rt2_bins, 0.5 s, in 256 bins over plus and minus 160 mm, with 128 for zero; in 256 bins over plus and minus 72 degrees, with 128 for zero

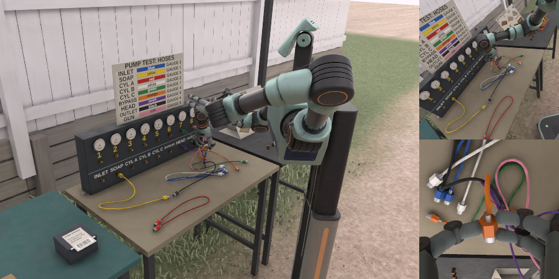R 394 -474 137, -10 -24 -96, 87 -50 3, 13, tips 0 -16 129, 12 15 130, -12 14 130. L 351 98 553, 4 -94 -34, -91 11 -40, 126, tips 0 102 126, 12 -103 129, -12 -103 129. Base. Camera 366 1260 981, 0 -91 -42, -100 -2 3

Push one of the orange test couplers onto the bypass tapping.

0 127 129 129 128 128 128 255 128 128 128 128 128 128 128 128 128 127 128 129 128 128 128 0 128 128 128 128 128 128 128 128 128 155 134 128
